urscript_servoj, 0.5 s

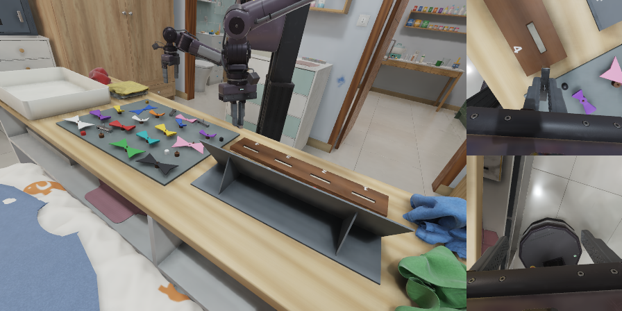R joints 5 0 -19 107 5 -112 30, 442 -110 835, 0 0 -100, -26 -96 0, 110. L joints 71 131 -103 138 -70 -17 27, 113 455 867, -13 11 -99, 92 37 -8, 11. Torso joints 726. Base. Camera 184 1130 1157, -9 -84 -53, -99 3 12
servoj([0.0915, 0.0002, -0.3278, 1.8650, 0.0818, -1.9529, 0.5168]) # right
rq_move(0) # right
servoj([1.2389, 2.2830, -1.7951, 2.4132, -1.2204, -0.2984, 0.4691]) # left
rq_move(229) # left
set_torso([0.726])
set_base([0.000, 0.000, 0.0000])

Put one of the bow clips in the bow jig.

servoj([0.0900, 0.0004, -0.3279, 1.8635, 0.0818, -1.9498, 0.5167]) # right
servoj([1.1873, 2.3520, -1.8026, 2.3585, -1.1638, -0.2924, 0.7175]) # left
rq_move(238) # left
set_torso([0.727])
